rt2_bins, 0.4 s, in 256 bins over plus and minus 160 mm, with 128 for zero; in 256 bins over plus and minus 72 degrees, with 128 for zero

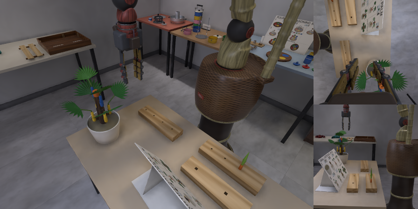R 647 95 462, 1 1 -100, 95 31 1, 48. Camera 797 706 827, -30 -71 -64, -92 39 0

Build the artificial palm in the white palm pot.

0 63 182 106 128 128 128 163
